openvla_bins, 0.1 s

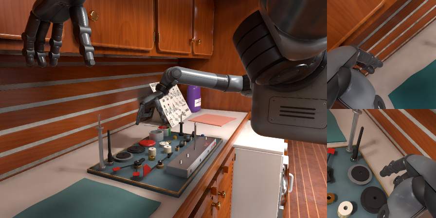R -56 52 1000, 6 100 -3, -99 5 -16, 71, tips 17 -13 122, 29 105 124, 6 44 75, -13 40 67. L -182 -93 436, 0 98 20, 87 10 -49, 96, tips 17 13 122, 29 -106 123, 6 -107 125, -18 -107 121. Base. Camera 390, -1 -98 -20

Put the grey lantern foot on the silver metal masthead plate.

112 141 123 126 120 125 189 128 128 128 128 128 128 128 128 128 128 128 128 128 128 128 128 128 128 255 128 128 128 128 128 128 128 128 128 128 128 128 128 128 128
